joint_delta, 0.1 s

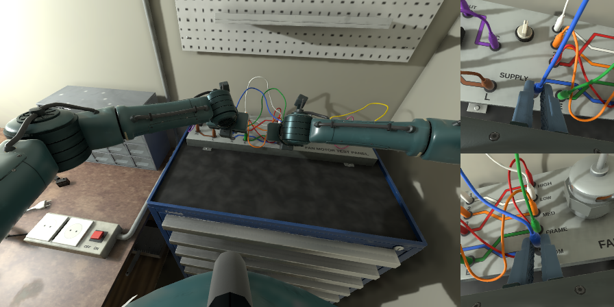R joints 85 36 -102 98 34 -67 88, 616 -167 1033, 74 -10 -66, -14 -99 0, 10. L joints 83 13 -92 75 49 -61 61, 641 -8 1040, 64 -14 -76, -22 -97 0, 10. Torso joints 493. Base. Head 0 43. Camera 112 0 1426, 73 0 -68, 0 -100 0

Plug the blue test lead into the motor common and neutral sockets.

R503498494501499500506490 L499500500499499501501490 B500500500
